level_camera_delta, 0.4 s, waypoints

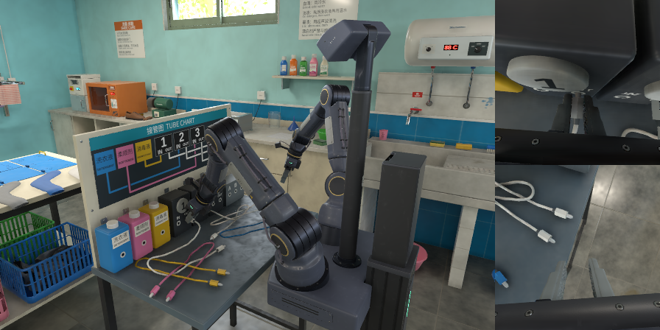R 167 574 1563, -35 94 6, 18 0 98, 30. L -236 632 1269, -49 82 30, 53 0 85, 14. Base. Camera 691, 0 31 95, 100 1 0

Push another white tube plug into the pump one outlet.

R500500500500500500500 L490502506499500498486 B500500500
